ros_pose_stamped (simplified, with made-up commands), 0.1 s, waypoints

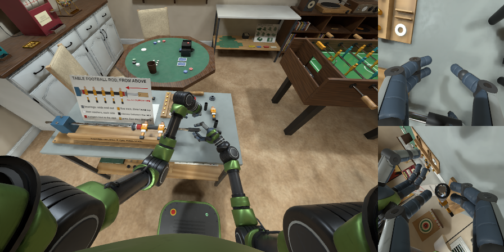R 549 -10 869, 54 76 -35, -50 -4 -86, 32, tips 0 -25 145, 12 24 147, -12 24 147. L 655 29 870, 33 16 -93, 10 -99 -14, 34, tips 0 26 145, 12 -24 147, -12 -25 147. Base. Camera 105 4 1543, 57 4 -82, 6 -100 0
right_pose: {position: {x: 0.5488, y: -0.0102, z: 0.8691}, orientation: {x: -0.719, y: 0.400, z: -0.062, w: 0.565}}
right_gripper: {position: 0.0322}
right_thumb: {thumb_x: 0.0000, thumb_y: -0.0252, thumb_z: 0.1453}
right_index: {index_x: 0.0115, index_y: 0.0242, index_z: 0.1467}
right_middle: {middle_x: -0.0115, middle_y: 0.0240, middle_z: 0.1467}
left_pose: {position: {x: 0.6549, y: 0.0288, z: 0.8698}, orientation: {x: -0.982, y: -0.039, z: -0.170, w: 0.076}}
left_gripper: {position: 0.0339}
left_thumb: {thumb_x: 0.0000, thumb_y: 0.0261, thumb_z: 0.1454}
left_index: {index_x: 0.0115, index_y: -0.0245, index_z: 0.1467}
left_middle: {middle_x: -0.0115, middle_y: -0.0254, middle_z: 0.1466}
base: {forward: 0.0000, left: 0.0000, turn_left: 0.000}

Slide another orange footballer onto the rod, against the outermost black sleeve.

right_pose: {position: {x: 0.5488, y: -0.0304, z: 0.8691}, orientation: {x: -0.719, y: 0.400, z: -0.061, w: 0.565}}
right_gripper: {position: 0.0323}
right_thumb: {thumb_x: 0.0000, thumb_y: -0.0251, thumb_z: 0.1452}
right_index: {index_x: 0.0115, index_y: 0.0244, index_z: 0.1466}
right_middle: {middle_x: -0.0115, middle_y: 0.0250, middle_z: 0.1466}
left_pose: {position: {x: 0.6644, y: 0.0045, z: 0.8658}, orientation: {x: -0.982, y: -0.038, z: -0.171, w: 0.074}}
left_gripper: {position: 0.0337}
left_thumb: {thumb_x: 0.0000, thumb_y: 0.0261, thumb_z: 0.1453}
left_index: {index_x: 0.0115, index_y: -0.0235, index_z: 0.1461}
left_middle: {middle_x: -0.0115, middle_y: -0.0255, middle_z: 0.1465}
